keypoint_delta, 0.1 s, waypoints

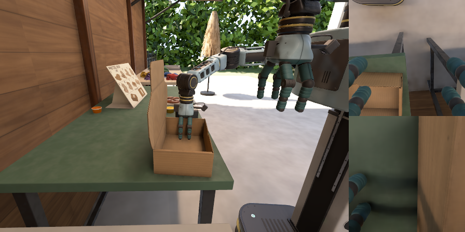R 53 327 684, 0 100 -3, -9 -3 -100, 88, tips 19 -50 131, 19 55 132, -19 58 132, -19 -51 131. L 241 95 376, 0 100 0, -6 0 -100, 83, tips 19 50 131, 19 -50 131, -19 -50 131, -19 49 131. Base. Camera 1122, 0 35 94, 100 -1 0

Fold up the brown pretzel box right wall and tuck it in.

R500509496500498502501504511t500505500i500496501m500498500r500508501 L499500500500500504501500495t500500499i500500500m500501501r500500500 B500500500
